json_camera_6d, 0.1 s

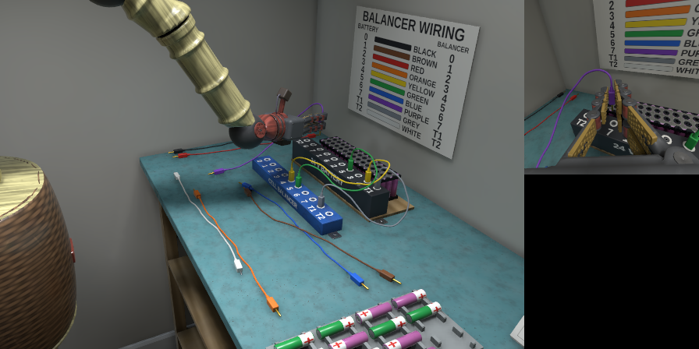R 150 -146 1199, 66 -18 73, 74 30 -60, 11. Base. Camera 576, 0 -89 -45
{"arm": {"position": [0.150, -0.146, 1.199], "rotation": [0.113, -0.937, -0.329, 0.741, 0.300, -0.600], "gripper": 0.011}, "base": [0.000, 0.000, 0.000]}

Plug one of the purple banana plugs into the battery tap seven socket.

{"arm": {"position": [0.151, -0.126, 1.211], "rotation": [0.114, -0.937, -0.332, 0.735, 0.304, -0.606], "gripper": 0.000}, "base": [0.000, 0.000, 0.001]}
